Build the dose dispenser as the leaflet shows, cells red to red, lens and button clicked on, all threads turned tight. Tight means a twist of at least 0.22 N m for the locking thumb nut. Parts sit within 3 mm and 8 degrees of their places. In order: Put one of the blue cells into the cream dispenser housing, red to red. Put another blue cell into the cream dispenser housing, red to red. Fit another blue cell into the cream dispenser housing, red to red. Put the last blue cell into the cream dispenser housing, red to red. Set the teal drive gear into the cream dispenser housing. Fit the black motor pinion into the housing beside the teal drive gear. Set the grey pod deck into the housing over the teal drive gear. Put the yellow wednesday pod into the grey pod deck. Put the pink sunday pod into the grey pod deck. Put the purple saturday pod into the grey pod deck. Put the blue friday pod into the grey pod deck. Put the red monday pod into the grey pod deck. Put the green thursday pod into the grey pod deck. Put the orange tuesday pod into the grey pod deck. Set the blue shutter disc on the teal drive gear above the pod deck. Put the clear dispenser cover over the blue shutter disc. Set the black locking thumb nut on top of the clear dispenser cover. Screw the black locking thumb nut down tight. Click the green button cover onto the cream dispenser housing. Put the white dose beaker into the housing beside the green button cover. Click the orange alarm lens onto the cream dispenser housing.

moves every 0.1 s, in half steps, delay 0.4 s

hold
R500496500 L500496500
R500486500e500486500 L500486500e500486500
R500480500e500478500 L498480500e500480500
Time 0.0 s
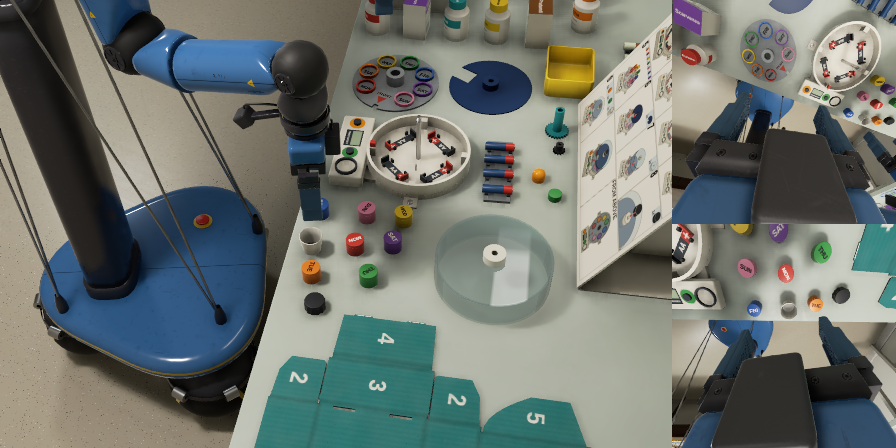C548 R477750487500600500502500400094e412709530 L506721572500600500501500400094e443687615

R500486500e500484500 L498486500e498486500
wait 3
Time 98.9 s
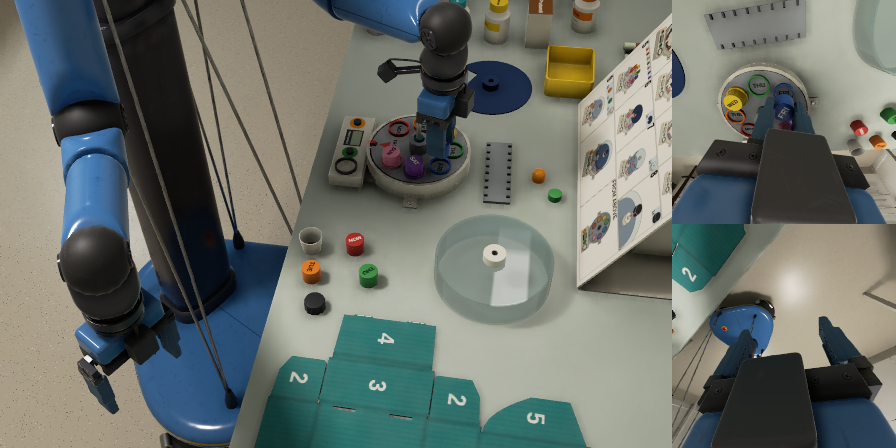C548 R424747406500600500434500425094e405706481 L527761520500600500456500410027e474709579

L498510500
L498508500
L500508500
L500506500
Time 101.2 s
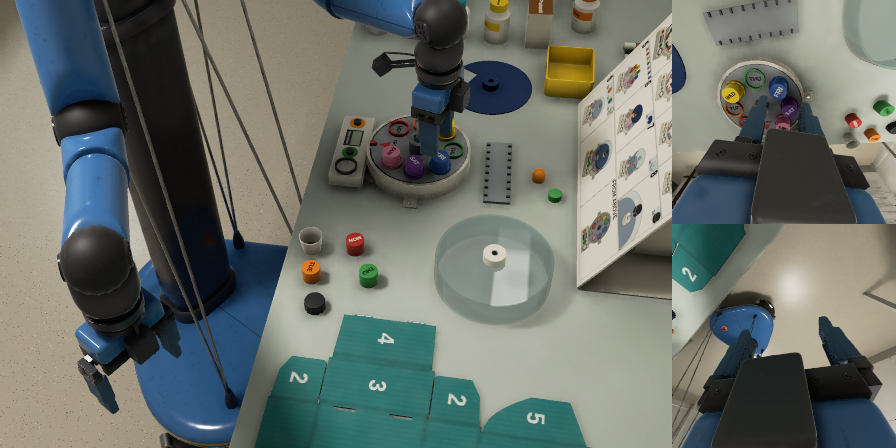C548 R424747406500600500434500425094e405706481 L523752516500600500454500411047e475709577

L428504429
L430516430498504500500
L438530437498504500500
L457552457
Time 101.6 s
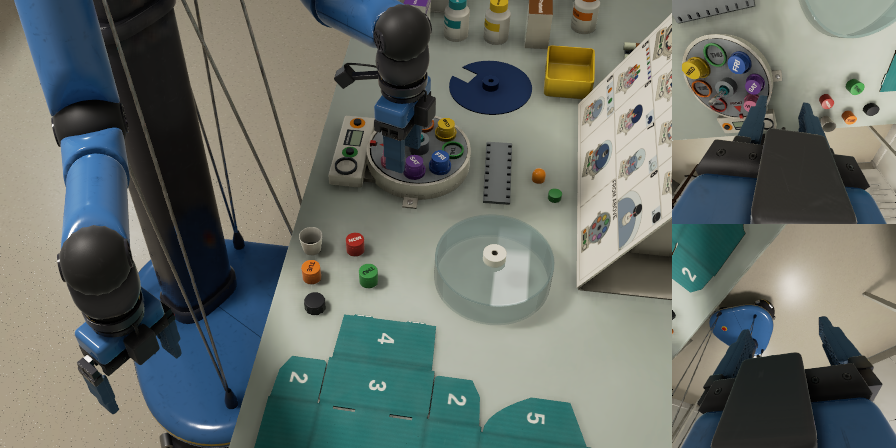C548 R424747406500600500434500425094e405706481 L508750500500600500452500412047e475708570

L476566477499502502500
L491562490499504502500
L500550498
L500528502
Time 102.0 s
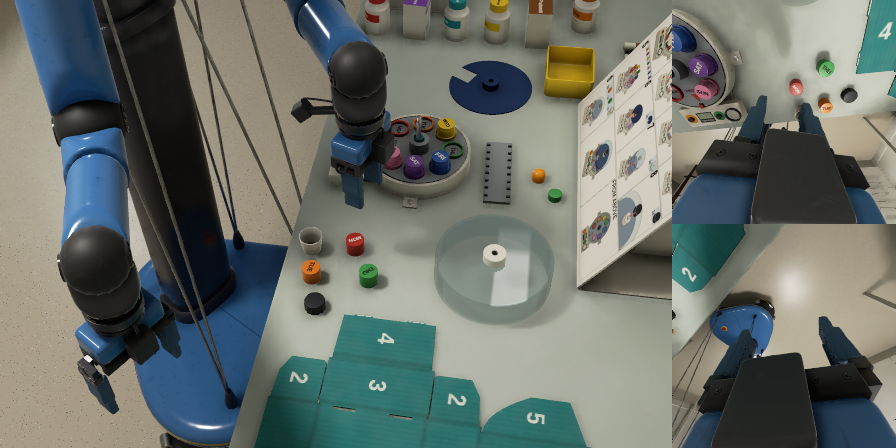C548 R424747406500600500434500425094e405706481 L493754486501600500450500414047e475706562

hold
hold
L500520500
L501540498
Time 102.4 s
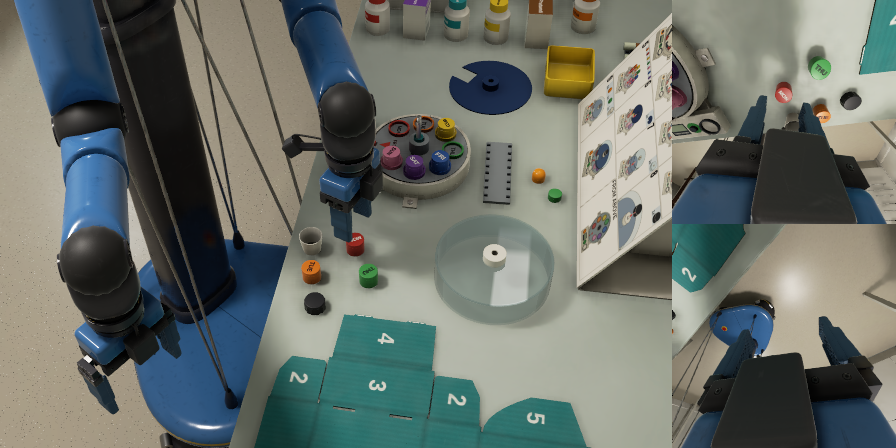C548 R424747406500600500434500425094e405706481 L491767484500600500448500414047e474706562

L501542498
L502534500
L500520500
L500506500500500498500
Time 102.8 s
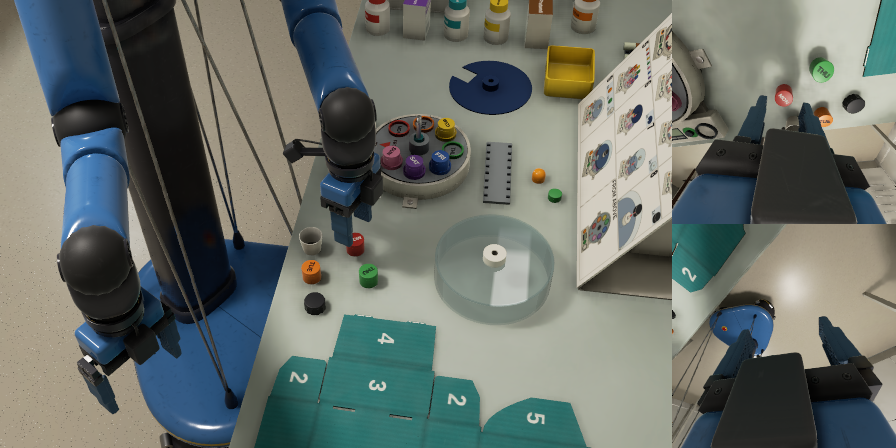C548 R424747406500600500434500425094e404706481 L491771484500600500448500414047e475706561

hold
L499500502500500500477
hold
hold
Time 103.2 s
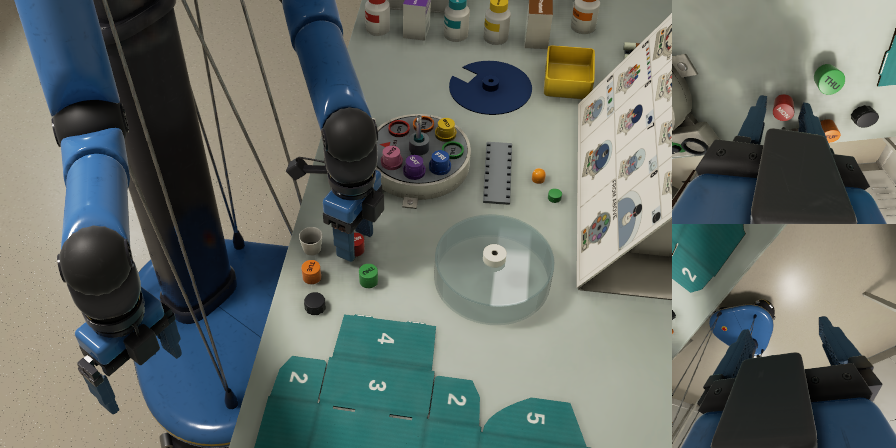C548 R424747406500600500434500425094e405706481 L492777483500600500448500414047e475706561

hold
hold
hold
hold
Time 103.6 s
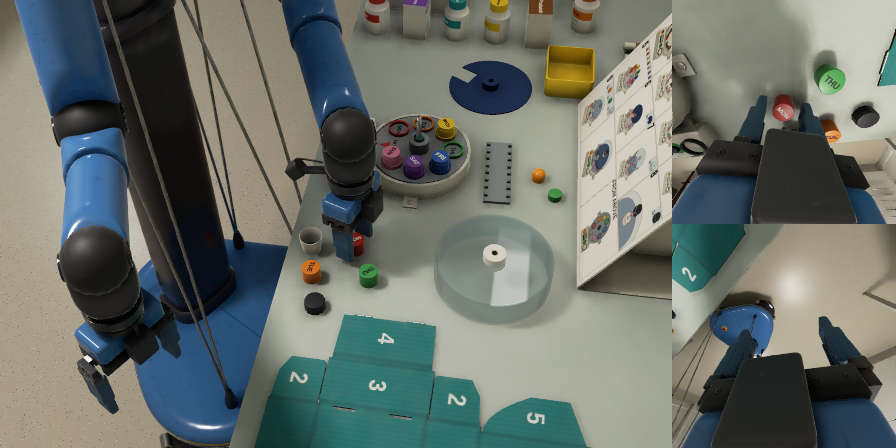C548 R424747406500600500434500425094e405706481 L492777483500600500448500414047e475706561

hold
L500472500500500500495
L500444500
L500424500
L500412502
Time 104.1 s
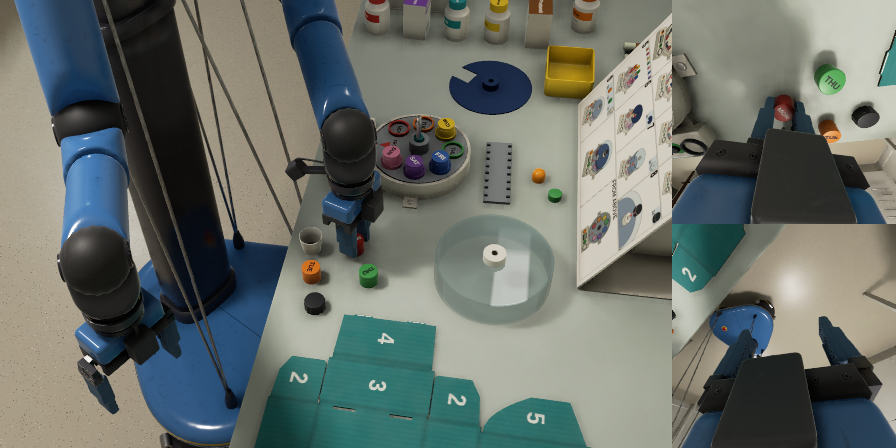C548 R424747406500600500434500425094e405706481 L492777483500600500448500414027e475706561

L505408513
L509414531502502500500
L520438557
L527466580500502500500
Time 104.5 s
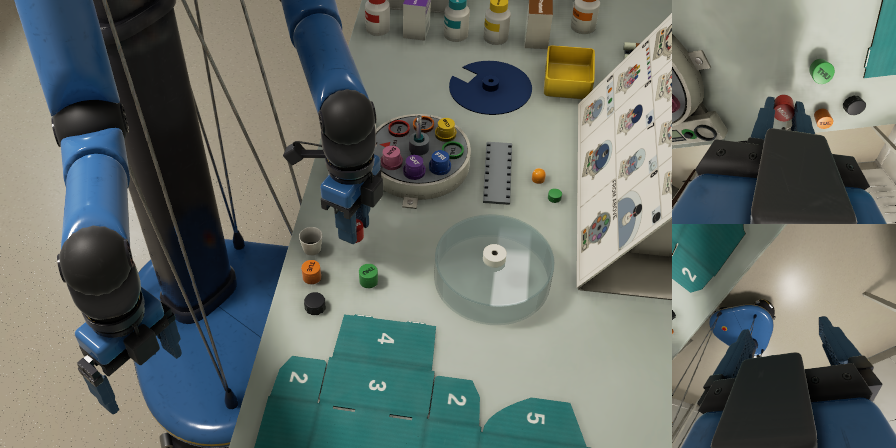C548 R424747406500600500434500425094e405706481 L492763483500600499448499414027e474706562

L530486594
L533496597502502500500
L533502595
L532502593
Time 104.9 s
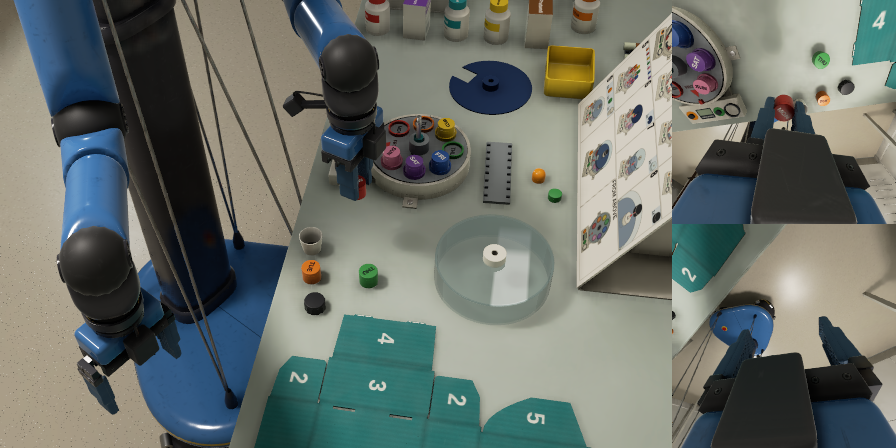C548 R424747406500600500434500425094e404706481 L495747493500600499447500415027e474708570

L532502593500502500500
L532502593
L530508594
L529518590501502498500
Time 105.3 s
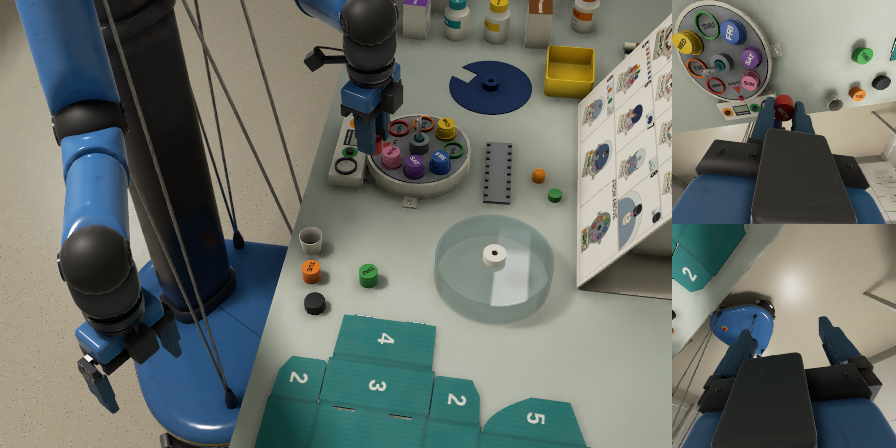C548 R424747406500600500434500425094e405706481 L502747514500600499446500416027e469709586

L525536572
L518552549
L508554525
L504546507
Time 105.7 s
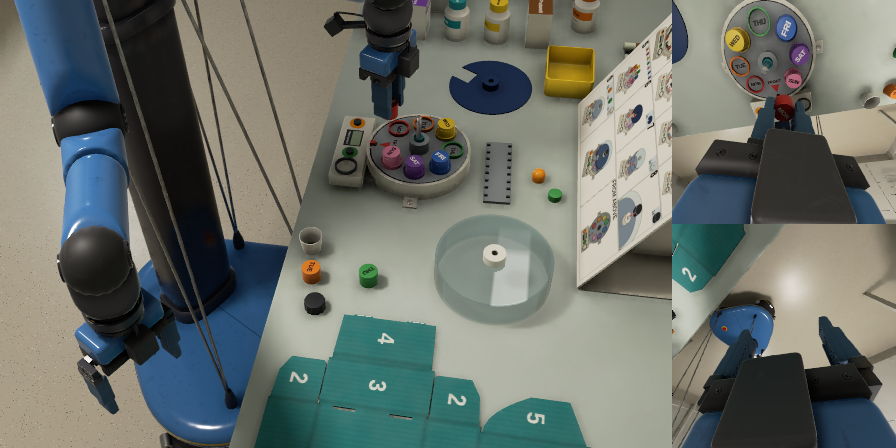C548 R424747406500600500434500425094e404706481 L508748534500600499446499416027e459708597

L500526502
L500508500
hold
hold
